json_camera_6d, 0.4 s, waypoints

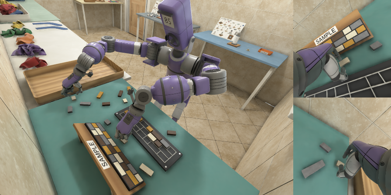R -426 -12 836, -10 76 64, -86 26 -44, 15, tips 17 26 107, 17 68 108, 7 44 74, -10 41 66. L -95 172 671, -1 69 72, 67 -53 52, 16, tips 17 -25 107, 17 -68 108, 6 -44 74, -10 -41 66. Base. Camera 605, 10 -76 -64
{"right": {"position": [-0.426, -0.012, 0.836], "rotation": [0.499, 0.597, -0.628, -0.861, 0.261, -0.437], "gripper": 0.015, "thumb": [0.017, 0.026, 0.107], "index": [0.017, 0.068, 0.108], "middle": [0.007, 0.044, 0.074], "ring": [-0.010, 0.041, 0.066]}, "left": {"position": [-0.095, 0.172, 0.671], "rotation": [-0.740, -0.492, 0.458, 0.672, -0.530, 0.518], "gripper": 0.016, "thumb": [0.017, -0.025, 0.107], "index": [0.017, -0.068, 0.108], "middle": [0.006, -0.044, 0.074], "ring": [-0.010, -0.041, 0.066]}, "base": [0.000, 0.000, 0.000]}

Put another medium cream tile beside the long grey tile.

{"right": {"position": [-0.436, -0.012, 0.842], "rotation": [0.498, 0.598, -0.628, -0.861, 0.258, -0.438], "gripper": 0.014, "thumb": [0.017, 0.027, 0.107], "index": [0.017, 0.068, 0.108], "middle": [0.007, 0.044, 0.074], "ring": [-0.010, 0.040, 0.065]}, "left": {"position": [-0.095, 0.171, 0.671], "rotation": [-0.733, -0.496, 0.466, 0.680, -0.519, 0.518], "gripper": 0.016, "thumb": [0.017, -0.025, 0.107], "index": [0.017, -0.068, 0.108], "middle": [0.006, -0.044, 0.074], "ring": [-0.010, -0.041, 0.066]}, "base": [0.000, 0.000, 0.000]}
